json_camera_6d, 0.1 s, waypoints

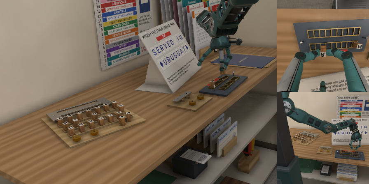R 384 -112 1551, 11 96 26, -93 20 -32, 80, tips 0 -15 152, 15 9 150, -98 57 135. Base. Camera 519, -8 -94 -34
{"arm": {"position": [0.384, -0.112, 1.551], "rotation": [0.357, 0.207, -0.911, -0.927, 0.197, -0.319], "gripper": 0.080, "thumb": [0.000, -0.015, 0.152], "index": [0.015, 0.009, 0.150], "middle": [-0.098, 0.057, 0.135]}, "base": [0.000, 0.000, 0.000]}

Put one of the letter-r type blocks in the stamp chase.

{"arm": {"position": [0.385, -0.095, 1.557], "rotation": [0.355, 0.213, -0.910, -0.928, 0.199, -0.316], "gripper": 0.066, "thumb": [0.000, -0.009, 0.149], "index": [0.009, 0.005, 0.148], "middle": [-0.099, 0.057, 0.134]}, "base": [0.000, 0.000, 0.001]}
